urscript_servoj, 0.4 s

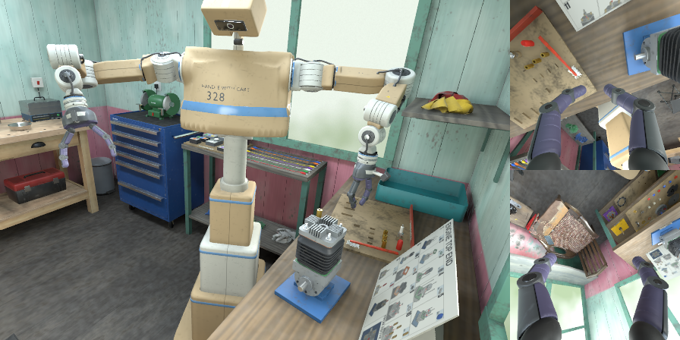R joints 62 70 -46 107 -83 3 15, 404 -371 1211, 30 33 -89, -35 91 22, 120, tips 0 -68 146, 0 68 147. L joints 103 81 -126 117 -68 -8 -104, 252 466 1077, 0 0 -100, 66 -75 0, 27, tips 0 22 146, 0 -21 146. Torso joints 746. Base. Camera 1174 189 1519, -93 -8 -36, -11 99 6
servoj([1.0851, 1.2301, -0.8039, 1.8707, -1.4511, 0.0525, 0.2620]) # right
rq_move(13) # right
set_thumb([0.000, -0.068, 0.146]) # right
set_index([0.000, 0.068, 0.147]) # right
servoj([1.8032, 1.4092, -2.2004, 2.0450, -1.1913, -0.1460, -1.8200]) # left
rq_move(201) # left
set_thumb([0.000, 0.022, 0.146]) # left
set_index([0.000, -0.021, 0.146]) # left
set_torso([0.746])
set_base([0.000, 0.000, 0.0000])

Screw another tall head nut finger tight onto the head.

servoj([1.0916, 1.2278, -0.8027, 1.8696, -1.4581, 0.0543, 0.2644]) # right
set_index([0.000, 0.067, 0.147]) # right
servoj([1.7454, 1.5615, -2.2098, 1.9864, -1.1361, -0.1786, -1.7210]) # left
set_torso([0.744])
set_base([0.000, 0.000, -0.0001])
